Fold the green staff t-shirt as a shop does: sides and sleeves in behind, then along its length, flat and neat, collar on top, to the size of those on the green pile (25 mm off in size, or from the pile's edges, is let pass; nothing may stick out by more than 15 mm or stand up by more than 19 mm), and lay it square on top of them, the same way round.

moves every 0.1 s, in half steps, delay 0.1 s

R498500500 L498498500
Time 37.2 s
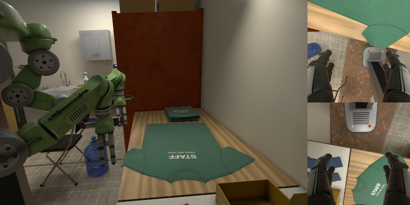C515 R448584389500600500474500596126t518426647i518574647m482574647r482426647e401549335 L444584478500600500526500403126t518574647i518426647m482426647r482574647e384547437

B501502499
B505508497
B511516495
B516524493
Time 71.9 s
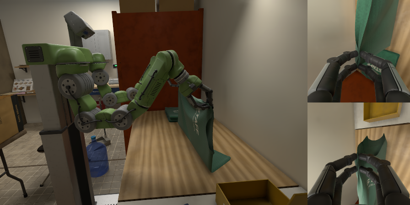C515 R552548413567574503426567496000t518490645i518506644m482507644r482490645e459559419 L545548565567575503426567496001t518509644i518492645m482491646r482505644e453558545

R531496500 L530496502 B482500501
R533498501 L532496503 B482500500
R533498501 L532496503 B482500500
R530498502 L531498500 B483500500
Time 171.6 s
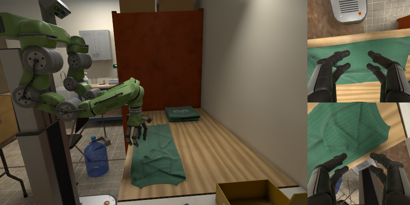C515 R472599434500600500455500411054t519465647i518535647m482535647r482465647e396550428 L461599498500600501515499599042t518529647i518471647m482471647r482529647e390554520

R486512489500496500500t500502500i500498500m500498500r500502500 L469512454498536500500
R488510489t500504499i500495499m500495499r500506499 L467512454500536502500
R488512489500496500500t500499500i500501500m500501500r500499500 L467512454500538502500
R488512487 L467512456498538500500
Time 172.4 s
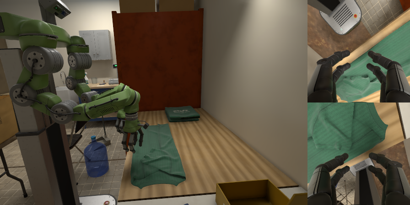C515 R467604429500600500459500409048t519468647i518532647m482532647r482468647e391553427 L447604479500600500564500577042t518529647i518471647m482471647r482529647e384558519

R488510487 L465512456500536502500
R488510489500498500500t500501500i500498500m500499500r500501500 L465512456498536502500
R488512489500496500500i500499500 L466510458498536500500
R490510490t500501500i500498500m500498500r500501500 L468508460498532500500
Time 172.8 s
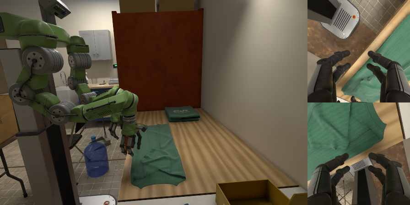C515 R465607427500600500460500408046t519469647i518531647m482532647r482469647e389554427 L440607469500600500582500557042t518529647i518471647m482471647r482529647e383560518

R490508492500498500500i500499500m500499500 L469506465500530500500
R490508492500498500500t500501500m500499500r500501500 L470508469500528502500
R491508492t500501500i500499500m500499500 L473508472500524502500
R491506494498498500500r500501500 L477506473498522500500
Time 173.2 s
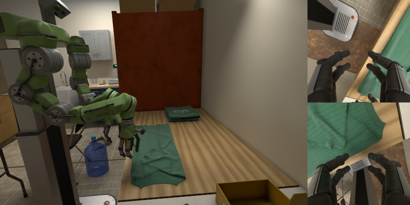C515 R463609425500600500462500408044t519470647i518530647m482530647r482470647e387554426 L434608462499600501593500538042t518529647i518471647m482471647r482529647e382561516

R493504494r500501500 L480504477498520500500
R493504496500498500500 L481504482500516500500
R495502497i500499500m500499500r500501500 L483502484500512500500
R495502497 L486502487500510500500
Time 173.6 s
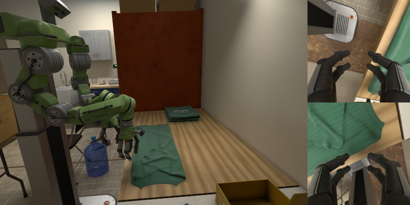C515 R462610424500600500463500407043t519470647i518530647m482530647r482470647e386555426 L431609458500600501596500528042t518529647i518471647m482471647r482529647e382561515

R497502497 L490502490498510500500
R496502499 L493502494
L495500497500504500500
hold
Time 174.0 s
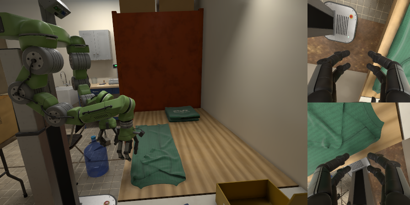C515 R462610423500600500463500407043t519470647i518529647m482529647r482471647e386555426 L429610456500600500597500523042t518529647i518471647m482471647r482529647e382562515

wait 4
R498498502
R497498503 L497500503
hold
hold
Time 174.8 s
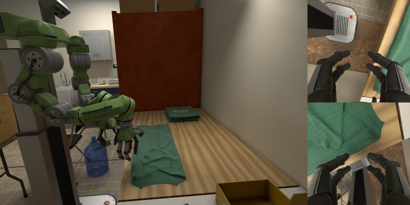C515 R462610423500600500463500407043t519470647i518529647m482529647r482471647e385555426 L429610456500600500597500523042t518529647i518471647m482471647r482529647e382562515

hold
B500498501
B500494506
B499487513
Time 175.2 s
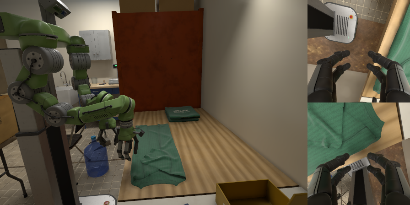C515 R462610424500600500464500407043t519470647i518529647m482529647r482471647e386555425 L430610456500600500597500524042t518529647i518471647m482471647r482529647e382562514

B499480520
B499473526
L499498494 B499466533
B499460539
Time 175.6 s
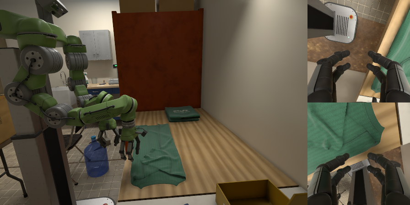C515 R466610421500600500470499405043t519470647i518529647m482529647r482471647e390555417 L431610451500600500595500530042t518529647i518471647m482471647r482529647e379562505

B499455544
B499450549
B499445553
B500441557
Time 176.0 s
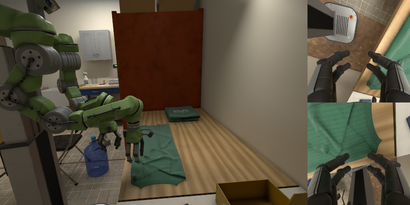C515 R473610416500600500484500401043t519470647i518529647m482529647r482471647e399555402 L435610441500600500590500543042t518529647i518471647m482471647r482529647e376562488

B500438560
B500436562
B500435564
R500500500 B500433565
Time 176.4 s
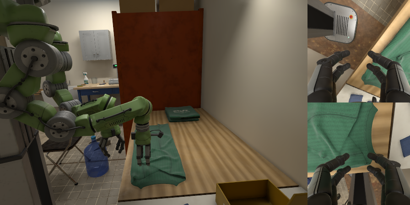C515 R485610411500600500502500400043t519470647i518529647m482529647r482471647e413555384 L442610429500600500581500559042t518529647i518471647m482471647r482529647e376562464

B500434564
B500434564
B500436563
B500438560
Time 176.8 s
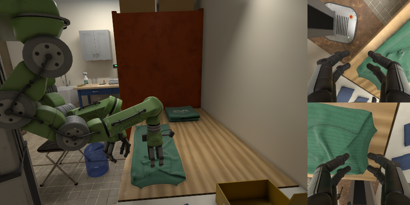C515 R498610408500600500522500403043t519470647i518529647m482529647r482471647e432555369 L453610417500600500567500574042t518529647i518471647m482471647r482529647e380562441

B500442557
B500446554
B499450549
B499455544
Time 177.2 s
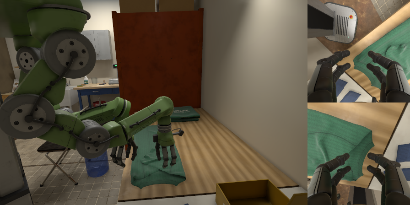C515 R508610408500600500535500406043t519470647i518529647m482529647r482471647e449555359 L461610410500600500556500583042t518529647i518471647m482471647r482529647e387562422

B499460539
B499466533
B499473526
B499480520
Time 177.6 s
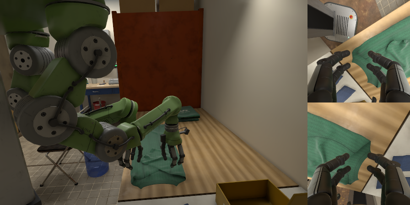C515 R514610409500600500545500410043t519470647i518529647m482529647r482471647e461555354 L468610406499600500548500588042t518529647i518471647m482471647r482529647e392562410

B500487513
B500493506
hold
hold
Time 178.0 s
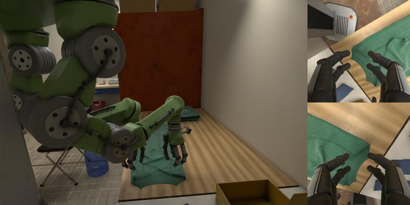C515 R516610409500600500547500412043t519470647i518529647m482529647r482471647e464555353 L470610406500600500545500589042t518529647i518471647m482471647r482529647e394562408

hold
L498500498
hold
hold
